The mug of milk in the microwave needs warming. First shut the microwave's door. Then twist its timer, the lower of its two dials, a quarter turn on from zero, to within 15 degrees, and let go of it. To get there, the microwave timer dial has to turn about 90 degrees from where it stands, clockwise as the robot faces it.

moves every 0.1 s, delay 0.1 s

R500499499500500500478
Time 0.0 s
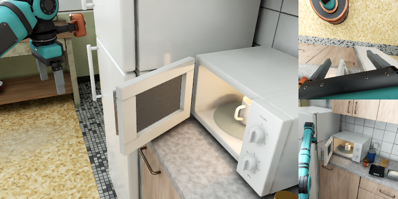C529 R425591431500600500436500577110

R502499501500500499500
R507499505501500497460
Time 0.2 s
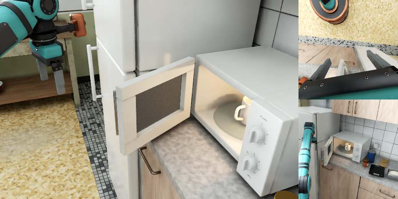C529 R425591431500600500436500577100

R516499511502500493477
R525500518503501487474
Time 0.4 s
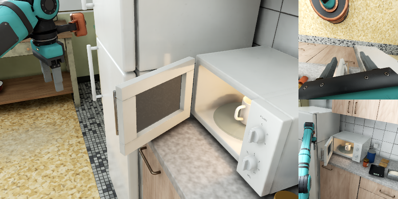C529 R426591432502600500436501577066

R532501523504501482500
R534501525505501479477
